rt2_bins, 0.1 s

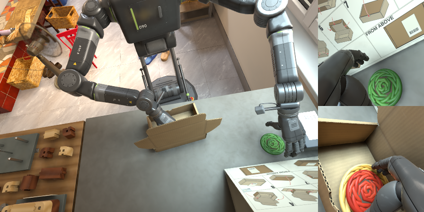R 503 -36 30, 0 0 -100, 80 60 0, 96, tips 15 -14 122, 21 108 123, 4 108 124, -13 109 121, -28 106 101. L 680 365 63, 0 0 -100, -100 -6 0, 96, tips 15 20 119, 21 -113 120, 4 -114 121, -13 -114 117, -29 -112 97. Base. Camera 798 -28 802, -49 -5 -87, 21 96 -17

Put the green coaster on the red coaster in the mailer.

0 127 128 134 128 128 128 1 128 128 128 128 128 128 128 128 128 128 128 128 128 128 128 128 128 123 128 128 128 0 128 125 130 128 131 130 128 131 130 128 131 130 128 131 130 128 128 128
